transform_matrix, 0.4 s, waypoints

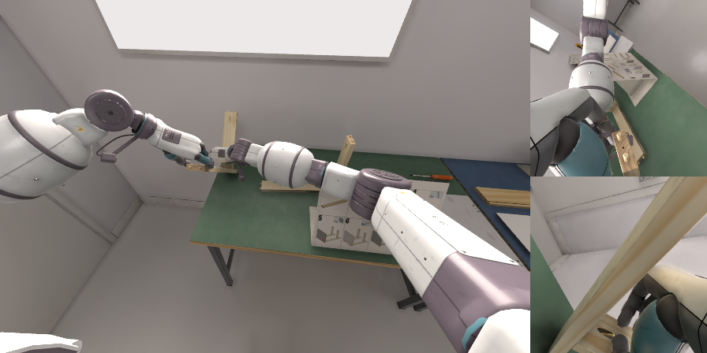R 822 215 939, 72 -2 -70, 9 99 7, 4, tips 24 41 133, 27 75 135, 9 54 93. L 566 233 1132, 41 -4 -91, 7 100 -1, 34, tips 22 -21 153, 23 -95 155, 8 -56 79. Base. Head 2 46. Camera 124 3 1538, 70 3 -72, 4 -100 0
right matrix: -0.690 0.094 0.718 0.822 0.118 0.993 -0.016 0.215 -0.714 0.074 -0.696 0.939; gripper: 0.004; thumb: 0.024 0.041 0.133; index: 0.027 0.075 0.135; middle: 0.009 0.054 0.093
left matrix: -0.910 0.074 0.408 0.566 0.065 0.997 -0.035 0.233 -0.410 -0.005 -0.912 1.132; gripper: 0.034; thumb: 0.022 -0.021 0.153; index: 0.023 -0.095 0.155; middle: 0.008 -0.056 0.079
base: 0.000 0.000 0.000
head: 0.036 0.802

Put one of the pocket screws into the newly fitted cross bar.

right matrix: -0.692 0.077 0.718 0.828 0.120 0.993 0.009 0.215 -0.712 0.092 -0.696 0.922; gripper: 0.003; index: 0.026 0.075 0.135
left matrix: -0.909 0.073 0.411 0.566 0.065 0.997 -0.034 0.233 -0.412 -0.004 -0.911 1.132; gripper: 0.019; thumb: 0.024 -0.049 0.147; index: 0.026 -0.069 0.150
